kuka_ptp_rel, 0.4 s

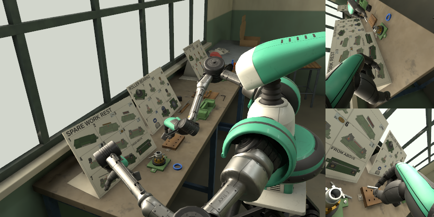R joints 112 21 -120 120 49 -110 129, 466 -122 120, 29 -36 -89, 75 -48 44, 0, tips 16 36 125, 17 54 126, 6 44 69, -10 41 61, -21 40 55. L joints 52 74 -41 107 103 -65 -74, 496 283 147, 42 7 -91, -2 100 6, 39, tips 15 -10 125, 15 -83 126, 6 -44 74, -10 -40 66, -22 -39 59. Torso joints 277. Base. Camera -14 896 782, 40 -81 -42, -90 -43 -3

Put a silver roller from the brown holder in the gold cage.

R: PTP_REL {A1 0.49, A2 -16.55, A3 1.38, A4 -15.33, A5 5.67, A6 5.87, A7 -35.24}
L: PTP_REL {A1 0.12, A2 0.07, A3 0.08, A4 0.14, A5 0.03, A6 -0.08, A7 0.13}
L: GRIP(38.6)
SET_torso({t1 -0.9})
